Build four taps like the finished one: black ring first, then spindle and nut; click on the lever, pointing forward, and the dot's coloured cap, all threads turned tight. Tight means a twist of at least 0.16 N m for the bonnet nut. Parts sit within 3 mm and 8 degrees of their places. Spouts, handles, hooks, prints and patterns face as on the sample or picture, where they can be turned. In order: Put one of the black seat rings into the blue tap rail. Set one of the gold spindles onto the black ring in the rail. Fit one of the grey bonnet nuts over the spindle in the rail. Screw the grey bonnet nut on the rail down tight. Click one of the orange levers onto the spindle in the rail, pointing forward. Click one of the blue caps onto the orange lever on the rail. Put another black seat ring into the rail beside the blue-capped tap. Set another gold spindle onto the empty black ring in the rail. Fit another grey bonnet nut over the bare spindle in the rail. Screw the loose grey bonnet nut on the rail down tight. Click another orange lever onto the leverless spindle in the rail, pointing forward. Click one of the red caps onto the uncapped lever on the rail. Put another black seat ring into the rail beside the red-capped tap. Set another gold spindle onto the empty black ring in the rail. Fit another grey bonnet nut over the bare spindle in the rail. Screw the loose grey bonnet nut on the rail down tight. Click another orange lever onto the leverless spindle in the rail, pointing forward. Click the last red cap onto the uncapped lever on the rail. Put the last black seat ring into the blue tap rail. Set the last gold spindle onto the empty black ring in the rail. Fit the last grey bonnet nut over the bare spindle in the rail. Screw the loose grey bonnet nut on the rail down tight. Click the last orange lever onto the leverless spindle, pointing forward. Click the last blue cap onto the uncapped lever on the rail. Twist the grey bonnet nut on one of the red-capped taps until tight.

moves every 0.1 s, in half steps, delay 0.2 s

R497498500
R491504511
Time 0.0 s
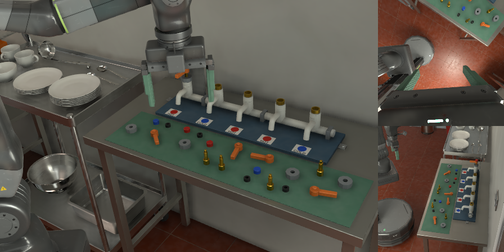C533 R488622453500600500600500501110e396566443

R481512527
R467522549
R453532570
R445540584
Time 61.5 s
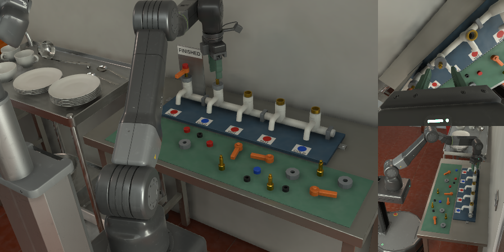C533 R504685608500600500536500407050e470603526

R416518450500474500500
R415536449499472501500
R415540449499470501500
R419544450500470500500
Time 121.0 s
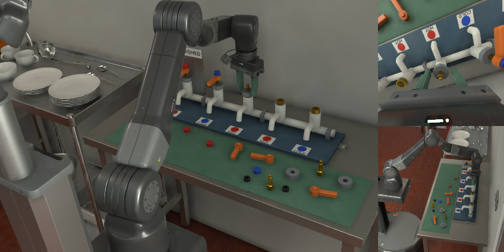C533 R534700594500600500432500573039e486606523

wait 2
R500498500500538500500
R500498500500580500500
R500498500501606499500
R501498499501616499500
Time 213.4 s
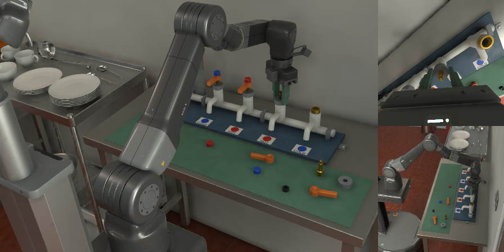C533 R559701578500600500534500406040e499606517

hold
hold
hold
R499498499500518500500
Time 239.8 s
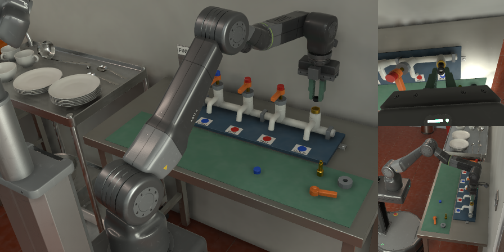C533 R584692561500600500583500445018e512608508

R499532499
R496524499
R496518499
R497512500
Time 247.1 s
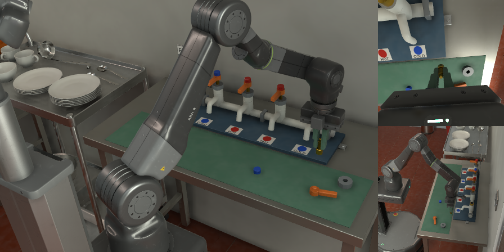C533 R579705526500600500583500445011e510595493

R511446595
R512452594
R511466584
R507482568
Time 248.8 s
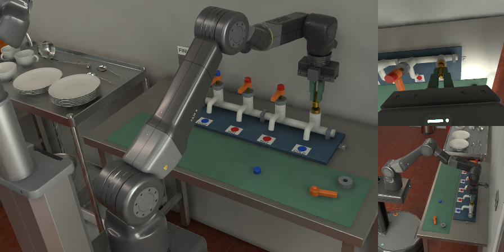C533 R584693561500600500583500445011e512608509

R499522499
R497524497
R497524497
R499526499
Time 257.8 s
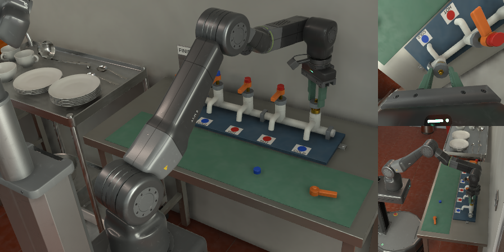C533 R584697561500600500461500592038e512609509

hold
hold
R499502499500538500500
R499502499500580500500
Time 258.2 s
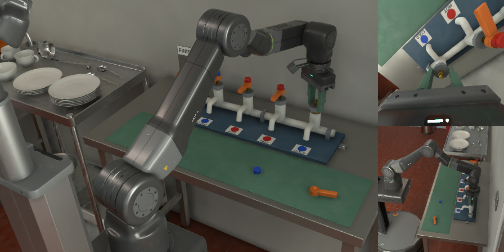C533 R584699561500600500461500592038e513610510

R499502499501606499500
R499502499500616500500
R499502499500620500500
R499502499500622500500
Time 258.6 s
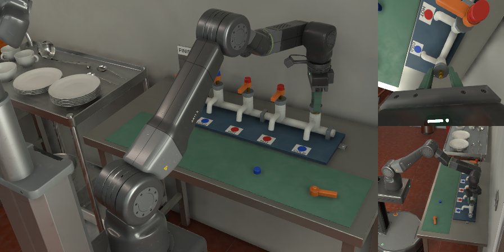C533 R584699561500600500529500596038e513610510

R497502497500622500500
R497502497500622500500
R497502497500622500500
R497502497500616500500
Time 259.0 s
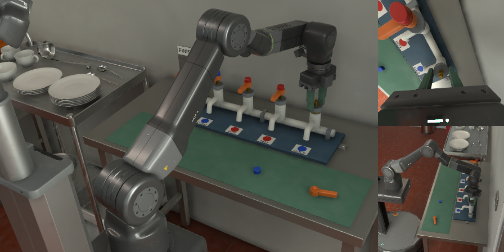C533 R584699561500600500592500538038e513610509

R497502497500588500500
R497502497500560500500
R497502497500546500500
R497502497500542500500
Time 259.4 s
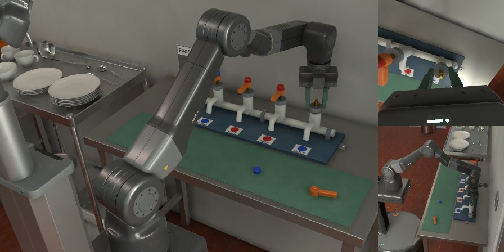C533 R584699561500600500597500474038e513609509

R497502497500540500500
R497502497499546501500
R497502497499574501500
R497502497500604500500
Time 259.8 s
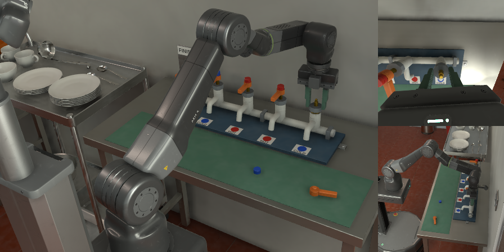C533 R584699561500600500580500440038e513610509

R496502499500618500500
R496502499499620501500
R496502499499622501500
R496502499500622500500
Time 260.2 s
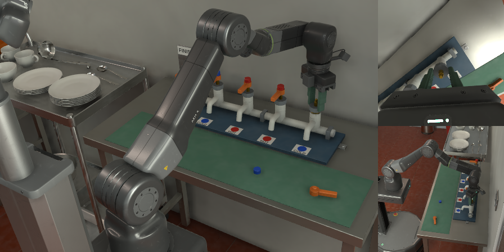C533 R584699561500600500520500402038e513610510

R496502499500622500500
R496502499500616500500
R496502499500590500500
R497502500499560501500
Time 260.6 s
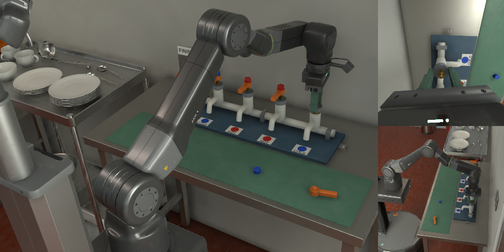C533 R584699561500600500438500422038e513609509

R497502500500544500500
R497502500500540500500
R497502500500540500500
R497502500500546500500
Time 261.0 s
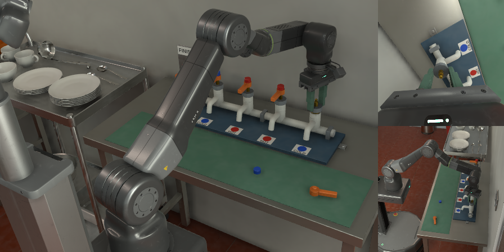C533 R584699561500600500412500453038e513610510

R497502500500574500500
R497502500500598500500
R497502500500584500500
R497502500500554500500
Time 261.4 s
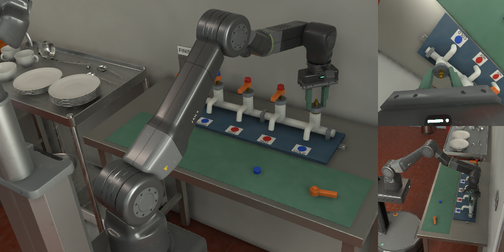C533 R584699561500600500400500499038e513610510

R497502500500538500500
R497502500500536500500
R497502500500534500500
R497502500500534500514
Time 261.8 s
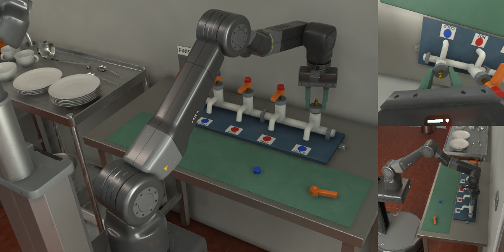C533 R584699561500600500406500535038e513610510

R497502500500528500500
R499502499500520500500
R499502499500512500500
hold
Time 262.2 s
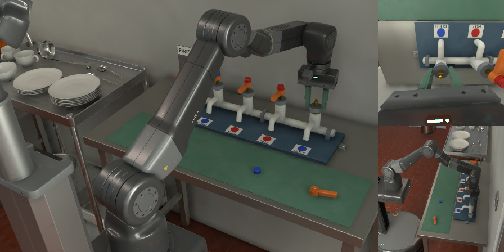C533 R584700561500600500414500550052e513610510

hold
R497496500
hold
hold
hold
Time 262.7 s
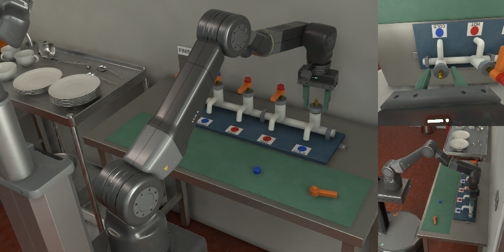C533 R584699561500600500415500552052e513610510

R499502499500460500500
R499504499500420500500
R499502499500396500500
R497498497501386501500
R496498499501380501500
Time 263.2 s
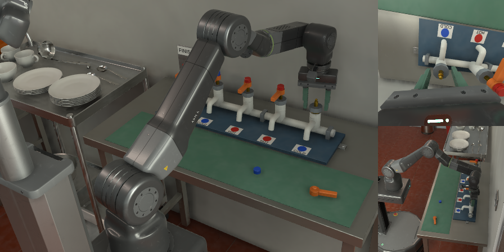C533 R584700561500600500401500517052e513610510

R499498499500380500500
R499498499501380499500
R499498499500380500500
R499498499500380500500
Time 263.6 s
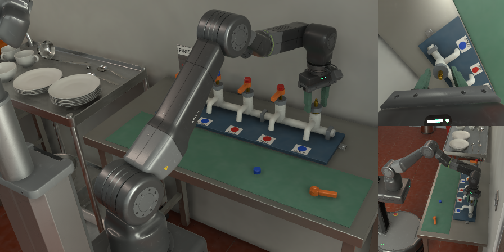C533 R584700561500600500424500435052e513610510

R497500500500378500500
R497498500500378500500
R497498500500380500500
R499498499500380500500
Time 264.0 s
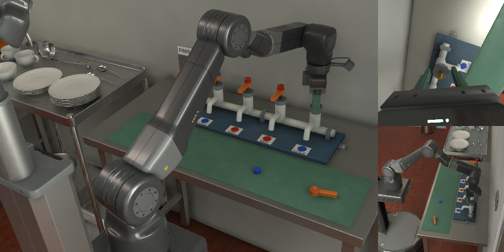C533 R584700561500600500502500400052e513610510

R499500499500380500500
R499498499500380500500
R499498499500380500500
R499498499500380500500
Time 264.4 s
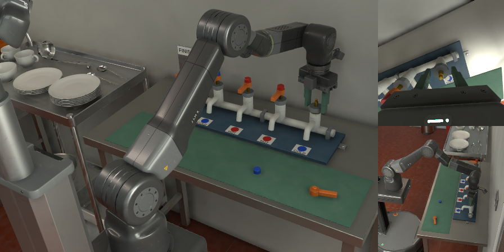C533 R584700561500600500579500438052e513610510

R497498500500380500500
R497498500500378500500
R499498499500378500500
R499498499500380500500
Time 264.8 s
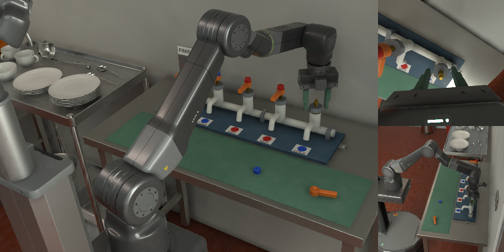C533 R584700561500600500598500522052e513610510

R499498499500380500500
R497498500500380500500
R497498500500380500500
R499498499500386500500
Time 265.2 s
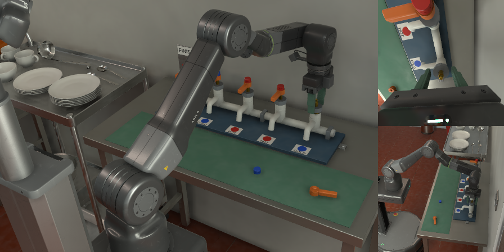C533 R584700561500600500535500594052e513610510

R499498499501400501481
R499498499503432500500
R499498499501464499500
hold
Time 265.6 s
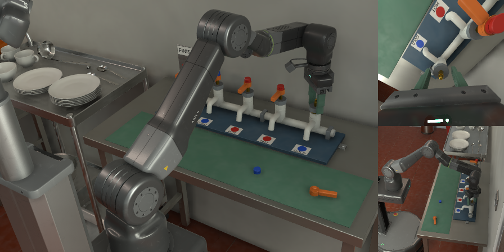C533 R584700561500600500466500594042e513610510

hold
R497498497500500500500
hold
hold
hold
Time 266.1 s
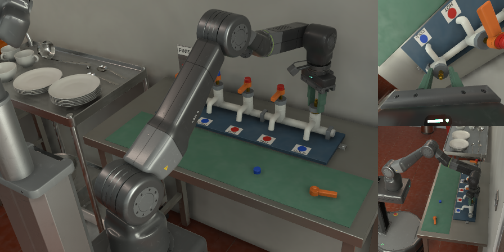C533 R584700561500600500460500592039e513610510

R499498499500540500500
R499498499500580500500
R499498499500604500500
R499498499500614500500
R497498497500620500500
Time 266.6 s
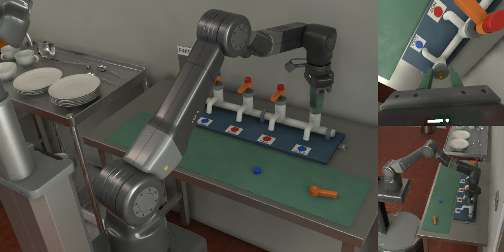C533 R584700561500600500507500600039e513610510

R497498497500622500500
R497498497500622500500
R499498499500620500500
R499498499500620500500
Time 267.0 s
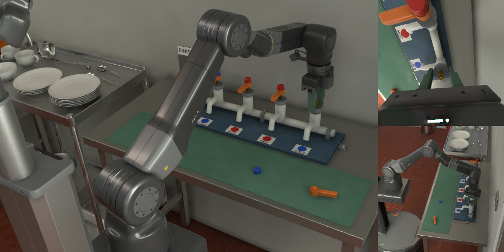C533 R584700561500600500582500558039e513610510

R499498499500620500500
R497498497500620500500
R497498497500622500500
R497498497500622500500
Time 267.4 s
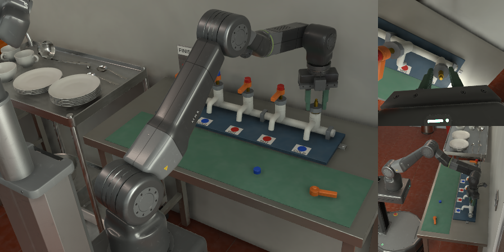C533 R584700561500600500596500474039e513610510

R497498497500620500500
R497498497500620500500
R497498497499620501500
R497498497499620501500
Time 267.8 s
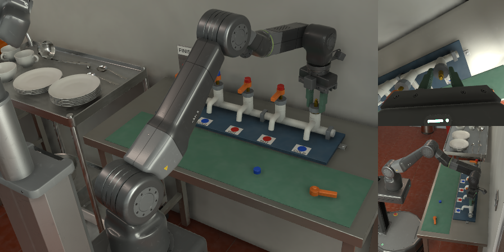C533 R584700561500600500530500405039e513610510

R497498497500622500500
R497498497500622500500
R497498497500620500500
R497498497500620500500
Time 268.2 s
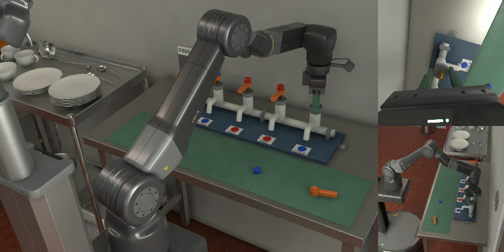C533 R584700561500600500454500411039e513610510

R497498497499620501500
R497498497499622501500
R497498497500620500500
R497498497499614501500
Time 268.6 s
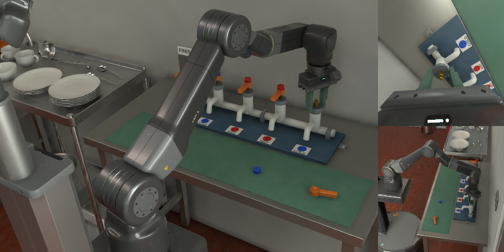C533 R584700561500600500402500479039e513610510

R497498497499600501513
R497498497500568500500
R497498497500536500500
R497498497499514501500
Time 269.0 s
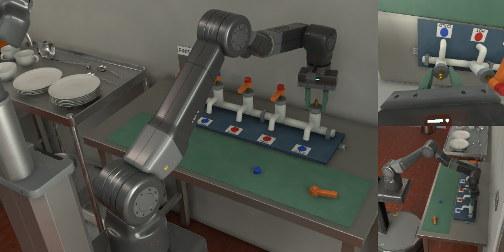C533 R584701561500600501412500547039e513610510

R497498500
R499498501500500500500
hold
hold
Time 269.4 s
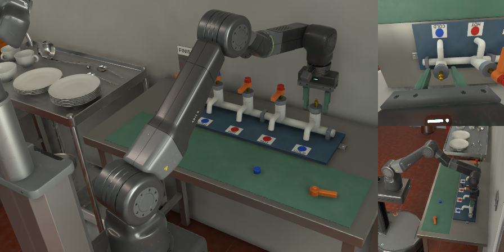C533 R584700561500600500415500552052e513610510

hold
R499498499500460500500
R499498499500420500500
R497498500500396500500
R497498500500386500500
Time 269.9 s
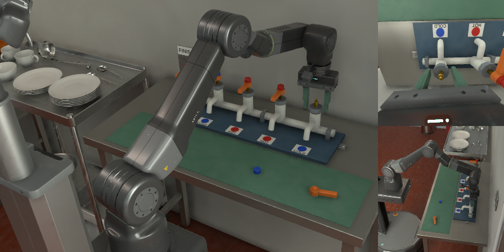C533 R584700561500600500404500526052e513610510

R499498499500380500500
R499498499500380500500
R499498499501380501500
R497498500501380501500
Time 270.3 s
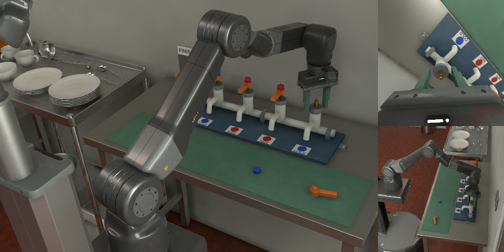C533 R584700561500600499411500454052e513610510

R499498499500380500500
R497498500501380499500
R497498500501380499500
R497498497500380500500
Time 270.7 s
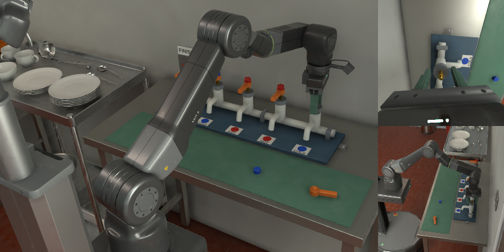C533 R584700561500600500490500400052e513610510

R497500497500380500500
R499500499500380500500
R499498499500380500500
R499498499500380500500
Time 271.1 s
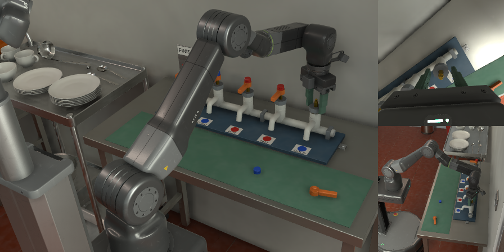C533 R584700561500600500571500429052e513610510

R499498499500380500500
R497498500500380500500
R497498500500380500500
R497498500500380500500
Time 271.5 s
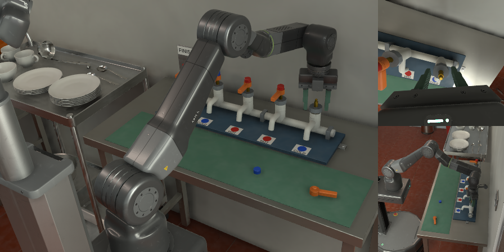C533 R584700561500600500600500499052e513610510

R499498499501380499500
R499498499501380499500
R499498499500380500500
R499498499500382500500
